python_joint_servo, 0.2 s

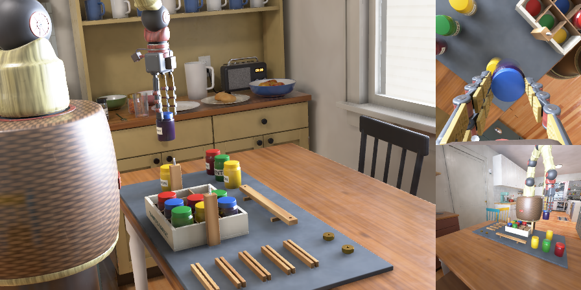R joints -49 10 43 96 0 30 83, 355 373 289, 0 0 -100, -56 -83 0, 48. Torso joints 405. Camera 224 -1235 608, 17 95 -26, 98 -20 -7
arm.servo_j([-0.853, 0.168, 0.758, 1.678, 0.002, 0.532, 1.445])
arm.gripper.move(0.048)
torso.move(0.405)

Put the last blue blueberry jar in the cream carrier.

arm.servo_j([-0.758, 0.095, 0.786, 1.770, -0.011, 0.491, 1.361])
arm.gripper.move(0.045)
